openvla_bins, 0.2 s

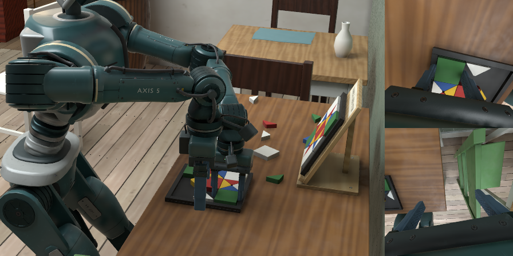R 19 115 1197, -2 91 41, -9 41 -91, 110. L 88 163 1554, -2 91 41, -97 -13 22, 54. Base. Camera 818, 2 -91 -41

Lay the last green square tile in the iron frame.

128 128 128 128 128 128 255 128 128 128 128 128 128 117 128 128 128
